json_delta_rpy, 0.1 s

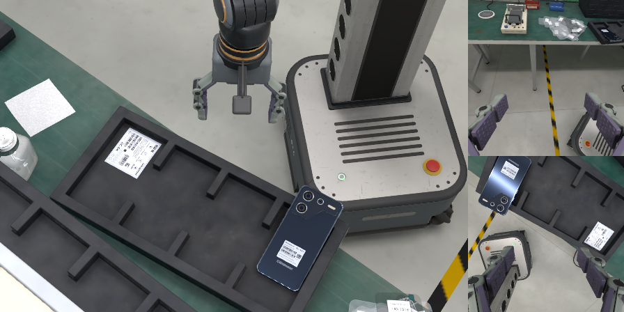R 352 -414 938, 10 -4 -99, -16 -99 2, 91. L 469 297 975, 48 -63 -60, -75 -66 9, 106. Camera 912 -503 1859, -47 7 -88, 13 99 1

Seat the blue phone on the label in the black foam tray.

{"right": {"position": {"x": 14.7, "y": 12.2, "z": -9.0}, "rotation": {"roll": -0.5, "pitch": -2.5, "yaw": -3.3}}, "left": {"position": {"x": 0.4, "y": 0.5, "z": -0.3}}}
